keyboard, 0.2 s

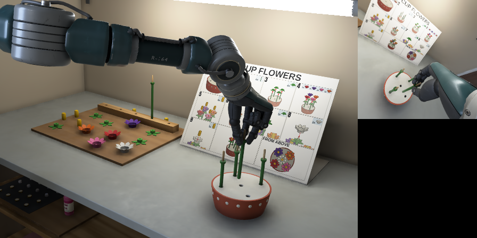R 154 356 869, 1 100 2, 72 -2 70, 5, tips 15 36 124, 24 56 125, 6 57 125, -10 43 56, -22 42 51. Base. Camera 543, 1 34 94, 100 -3 0

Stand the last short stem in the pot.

> d12 f10 s19 x5
